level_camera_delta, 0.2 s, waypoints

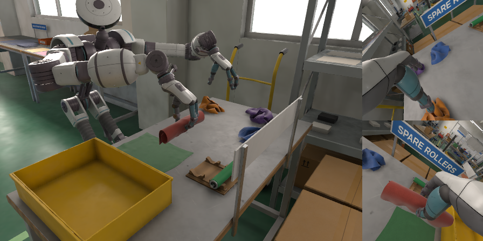R 17 441 936, 0 100 0, 79 0 -61, 35, tips 21 25 154, 30 81 155, 5 81 155. L 224 423 1388, -1 100 0, -82 -1 57, 119, tips 22 14 152, 30 -130 154, 6 -130 154. Base. Camera 1465, 0 42 91, 100 -1 0

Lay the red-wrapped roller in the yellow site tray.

R471498455500501499485t502530493i499483495m501491496 L500500500 B500500500
